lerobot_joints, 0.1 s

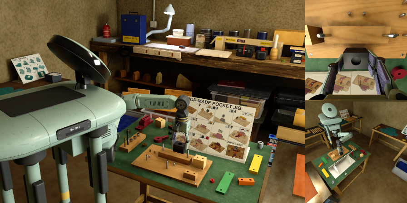R joints -45 101 80 109 76 96 100, 678 -89 910, 0 0 -100, -25 97 0, 59. Torso joints 618. Base. Camera -436 -889 1691, 69 62 -36, 68 -74 2
{"j1.pos": -44.9, "j2.pos": 100.9, "j3.pos": 79.8, "j4.pos": 109.0, "j5.pos": 76.3, "j6.pos": 95.6, "j7.pos": 99.7, "grip.pos": 49, "t1.pos": 618.3, "forward.pos": 0.0, "left.pos": 0.0, "turn_left.pos": 0.0}

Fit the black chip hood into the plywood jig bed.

{"j1.pos": -45.2, "j2.pos": 100.7, "j3.pos": 80.0, "j4.pos": 109.6, "j5.pos": 76.4, "j6.pos": 95.4, "j7.pos": 99.5, "grip.pos": 41, "t1.pos": 618.3, "forward.pos": -0.1, "left.pos": 0.1, "turn_left.pos": 0.0}
